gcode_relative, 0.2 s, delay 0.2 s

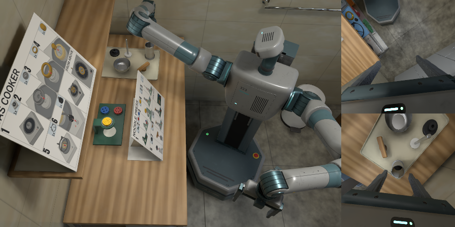R -147 -742 151, 0 0 -100, -60 -80 0, 77. L 645 160 347, 0 0 -100, 0 100 0, 128. Base. Camera 1101 -14 1505, -50 -22 -84, -45 89 4

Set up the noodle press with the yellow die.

T1 G91 G1 X0.4 Y0.2 Z-22.5
